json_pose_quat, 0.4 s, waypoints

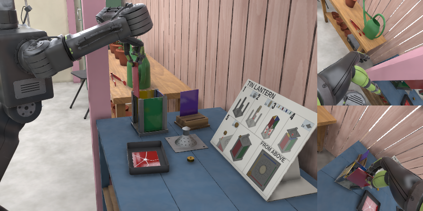R 473 -124 1103, -1 -12 -99, 93 -36 4, 0, tips 16 39 124, 24 53 125, 6 53 125, -10 43 56, -22 42 51. L 328 325 1132, 31 -83 -46, -79 -49 37, 96, tips 15 12 123, 21 -106 124, 4 -106 125, -13 -107 122, -28 -104 102. Base. Camera -386 -1243 1427, 62 70 -34, 75 -66 0
{"right": {"position": [0.473, -0.124, 1.103], "rotation": [0.047, 0.824, 0.563, -0.038], "gripper": 0.000, "thumb": [0.016, 0.039, 0.124], "index": [0.024, 0.053, 0.125], "middle": [0.006, 0.053, 0.125], "ring": [-0.010, 0.043, 0.056], "little": [-0.022, 0.042, 0.051]}, "left": {"position": [0.328, 0.325, 1.132], "rotation": [0.380, 0.789, -0.330, 0.353], "gripper": 0.096, "thumb": [0.015, 0.012, 0.123], "index": [0.021, -0.106, 0.124], "middle": [0.004, -0.106, 0.125], "ring": [-0.013, -0.107, 0.122], "little": [-0.028, -0.104, 0.102]}, "base": [0.000, 0.000, 0.000]}

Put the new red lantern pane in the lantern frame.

{"right": {"position": [0.464, -0.138, 1.043], "rotation": [0.032, 0.826, 0.563, 0.004], "thumb": [0.017, 0.053, 0.119], "index": [0.022, 0.047, 0.122], "middle": [0.006, 0.045, 0.121]}, "left": {"position": [0.328, 0.324, 1.132], "rotation": [0.379, 0.789, -0.330, 0.353]}}
